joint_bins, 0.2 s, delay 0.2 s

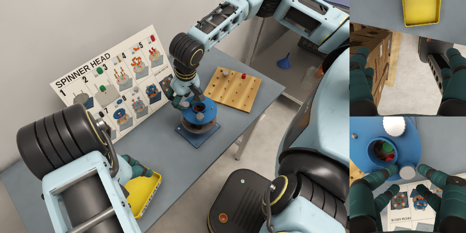R joints 105 10 -100 90 100 -84 13, 442 32 167, 8 -3 -100, 41 91 0, 29, tips 19 -22 131, 19 22 131, -19 22 131, -19 -22 131. L joints 15 112 8 113 -61 102 -65, 351 390 316, 0 0 -100, 0 -100 0, 112, tips 19 66 131, 19 -66 131, -19 -66 131, -19 66 131. Torso joints 664. Base. Camera 184 406 739, 36 -44 -82, -82 -57 -5

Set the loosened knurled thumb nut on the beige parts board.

131 126 124 125 139 128 214 66 128 128 128 128 128 128 128 128 128 128 128 128 128 128 128 128 128 128 128 255 128 128 128 128 128 128 128 128 128 128 128 128 128 128 128 128
